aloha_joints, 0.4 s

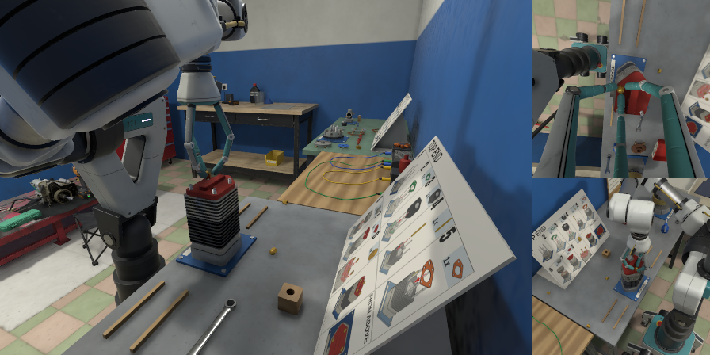R joints 114 20 -73 124 -64 99 -48, 269 15 193, 0 0 -100, 91 -41 0, 17, tips 0 -15 200, 13 7 199, -13 7 200. Torso joints 260. Camera 611 -451 392, -37 86 -36, 92 39 -2
[1.983, 0.342, -1.274, 2.156, -1.123, 1.736, -0.832, 0.10, 0.000, -0.015, 0.200, 0.013, 0.007, 0.199, -0.013, 0.007, 0.200, 0.260]

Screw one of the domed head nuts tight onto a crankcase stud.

[1.956, 0.332, -1.264, 2.162, -1.139, 1.749, -1.369, 0.10, 0.000, -0.015, 0.200, 0.013, 0.007, 0.199, -0.013, 0.007, 0.200, 0.258]
